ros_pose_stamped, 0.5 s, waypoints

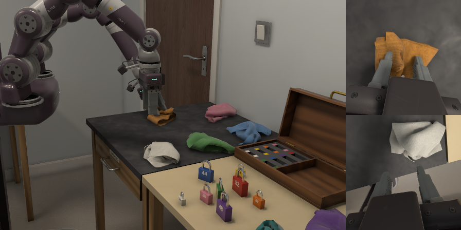R 470 -273 979, 1 0 -100, 17 -98 0, 50. L 551 50 866, 40 -19 -90, -70 -70 -17, 40. Base. Camera 314 -1503 1363, 18 93 -31, 98 -18 2
right_pose: {position: {x: 0.4703, y: -0.2732, z: 0.9791}, orientation: {x: -0.996, y: -0.087, z: -0.003, w: 0.001}}
right_gripper: {position: 0.0497}
left_pose: {position: {x: 0.5514, y: 0.0502, z: 0.8664}, orientation: {x: 0.892, y: -0.390, z: 0.227, w: 0.006}}
left_gripper: {position: 0.0404}
base: {forward: 0.0000, left: 0.0000, turn_left: 0.000}

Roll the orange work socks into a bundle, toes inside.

right_pose: {position: {x: 0.4706, y: -0.2733, z: 0.9789}, orientation: {x: -0.996, y: -0.087, z: -0.003, w: 0.001}}
left_pose: {position: {x: 0.5150, y: 0.0235, z: 0.8699}, orientation: {x: 0.891, y: -0.406, z: 0.177, w: 0.102}}
left_gripper: {position: 0.0454}
base: {forward: -0.0003, left: 0.0001, turn_left: 0.000}
